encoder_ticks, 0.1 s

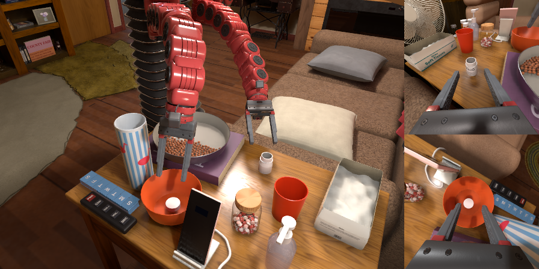R joints 46 38 -7 -6 -10 -24 -152, 636 -633 109, 12 -38 -92, -85 -51 10, 50. L joints -81 35 34 -10 85 -8 65, 705 -321 66, 62 -67 -42, -73 -68 0, 60. Torso joints 436. Camera 1017 -935 581, -54 59 -59, 74 67 -1
2567,2478,1966,1979,1936,1780,323,50,1129,2448,2439,1937,3019,1960,2792,60,436

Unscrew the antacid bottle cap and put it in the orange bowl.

2599,2478,1944,1986,1954,1772,326,50,1119,2459,2453,1933,2998,1962,2777,60,436
